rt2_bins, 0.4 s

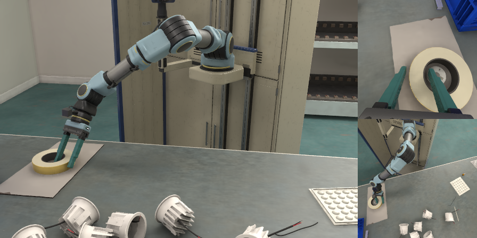R 143 -856 788, 18 -58 -79, -95 -30 0, 49. Camera 1192 -1329 1370, -68 64 -37, 69 73 0

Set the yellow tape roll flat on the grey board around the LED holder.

0 125 139 172 122 126 128 6
